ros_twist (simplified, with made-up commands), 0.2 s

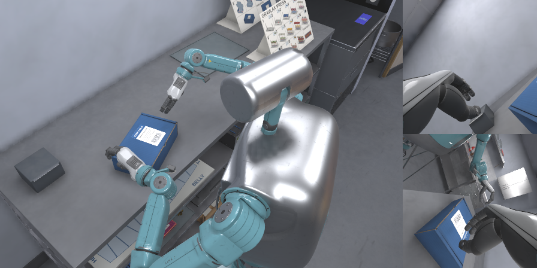R 482 -241 152, 41 18 -89, -8 98 16, 24, tips 15 27 124, 21 66 126, 5 67 125. L 516 74 172, 75 -16 -64, -63 14 -77, 24, tips 15 -27 124, 21 -66 125, 4 -66 125. Base. Camera 14 615 1040, 24 -64 -73, -93 -37 2

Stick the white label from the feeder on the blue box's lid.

right_twist: {linear: {x: 0.016, y: -0.231, z: 0.057}, angular: {x: 0.18, y: -0.24, z: 0.12}}
right_gripper: {position: 0.024}
right_thumb: {thumb_x: 0.000, thumb_y: 0.000, thumb_z: 0.000}
right_index: {index_x: 0.000, index_y: 0.000, index_z: 0.000}
right_middle: {middle_x: 0.000, middle_y: 0.000, middle_z: 0.000}
left_twist: {linear: {x: 0.000, y: 0.000, z: 0.000}, angular: {x: 0.00, y: 0.00, z: 0.00}}
left_gripper: {position: 0.024}
left_thumb: {thumb_x: 0.000, thumb_y: 0.000, thumb_z: 0.000}
left_index: {index_x: 0.000, index_y: 0.000, index_z: 0.000}
left_middle: {middle_x: 0.000, middle_y: 0.000, middle_z: 0.000}
cmd_vel: {linear: {x: 0.000, y: 0.000}, angular: {z: 0.00}}
